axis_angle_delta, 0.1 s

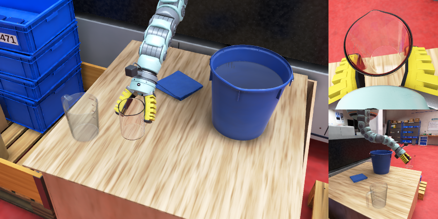R 467 306 825, 51 56 -66, 74 -68 0, 60. Camera 668 974 1444, -30 -70 -65, -93 38 2

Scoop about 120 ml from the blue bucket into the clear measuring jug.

position: -3.9 1.4 3.8; rotation: -0.91 0.30 0.30 1.7; gripper: 5.1
